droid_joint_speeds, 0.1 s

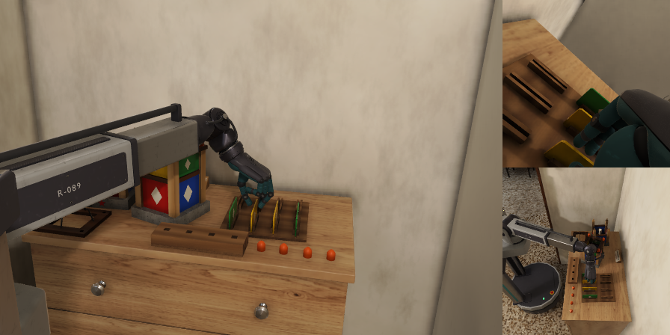R joints 35 92 175 -34 -77 69, 579 -488 1013, 0 0 -100, -19 -98 0, 15, tips 15 33 122, 24 62 123, 6 64 123, -9 31 78, -18 32 71. Torso joints 693. Base. Camera -541 -407 1492, 94 -6 -33, -5 -100 3

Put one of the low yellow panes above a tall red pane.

[0.00, -0.03, 0.004, -0.01, 0.02, 0.02, 0.93, 0.000, 0.000, 0.000, 0.000, 0.000, 0.000, 0.000, -0.015, 0.000, 0.000, 0.000, 0.000, 0.000, 0.000, 0.000, 0.000, 0.000, 0.000, 0.00]
